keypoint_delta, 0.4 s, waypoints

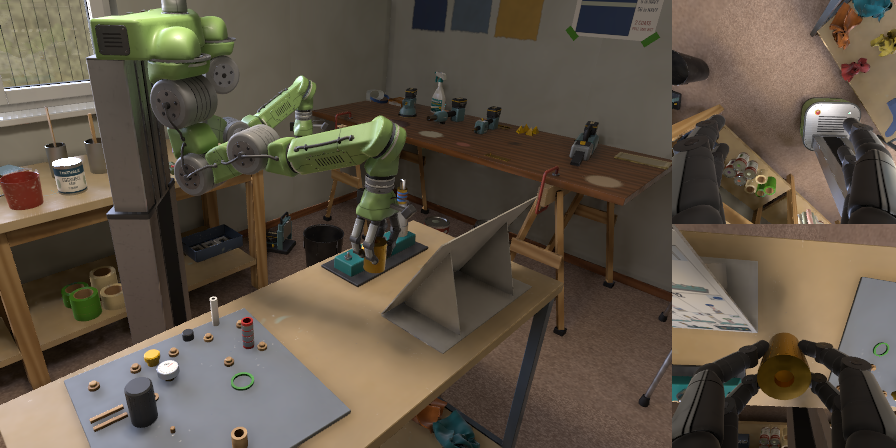R 97 523 934, 0 100 0, -67 -1 -75, 30, tips 19 -23 146, 18 23 146, -18 20 145, -18 -20 145. L -107 583 1748, 0 100 0, 4 0 -100, 126, tips 18 74 147, 18 -74 147, -18 -74 147, -18 74 147. Base. Camera 751, 1 44 90, 100 -2 0

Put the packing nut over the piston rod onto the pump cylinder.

R560468629481499497521500507t499519493i500473489m500477491r500523491 L500500500500500500499500500 B500500500
